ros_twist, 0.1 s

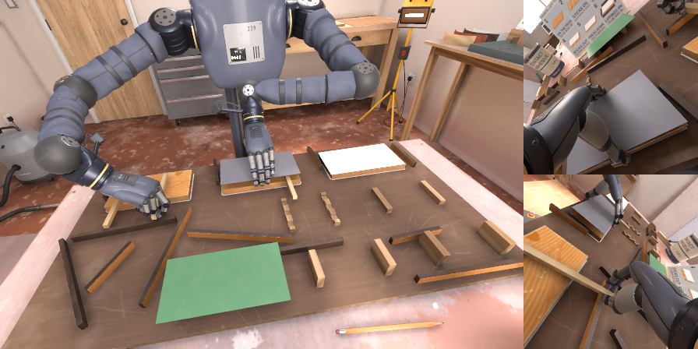R 523 -321 60, 1 0 -100, 7 100 0, 7, tips 15 37 124, 23 58 126, 6 59 124, -10 43 56, -22 42 51. L 405 -45 41, 1 -1 -100, -100 5 -1, 96, tips 15 20 118, 21 -114 119, 4 -114 121, -12 -113 118, -28 -107 101. Base. Camera 974 -116 482, -77 12 -63, 21 98 -6

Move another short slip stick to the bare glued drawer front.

right_twist: {linear: {x: -0.029, y: -0.023, z: -0.042}, angular: {x: 0.03, y: 0.00, z: -0.01}}
right_gripper: {position: 0.000}
right_thumb: {thumb_x: 0.000, thumb_y: 0.000, thumb_z: 0.000}
right_index: {index_x: 0.000, index_y: 0.000, index_z: 0.000}
right_middle: {middle_x: 0.000, middle_y: 0.000, middle_z: 0.000}
right_ring: {ring_x: 0.000, ring_y: 0.000, ring_z: 0.000}
right_little: {little_x: 0.000, little_y: 0.000, little_z: 0.000}
left_twist: {linear: {x: 0.000, y: 0.000, z: 0.000}, angular: {x: 0.00, y: 0.00, z: 0.00}}
left_gripper: {position: 0.096}
left_thumb: {thumb_x: 0.000, thumb_y: 0.000, thumb_z: 0.000}
left_index: {index_x: 0.000, index_y: 0.000, index_z: 0.000}
left_middle: {middle_x: 0.000, middle_y: 0.000, middle_z: 0.000}
left_ring: {ring_x: 0.000, ring_y: 0.000, ring_z: 0.000}
left_little: {little_x: 0.000, little_y: 0.000, little_z: 0.000}
cmd_vel: {linear: {x: 0.000, y: 0.000}, angular: {z: 0.00}}
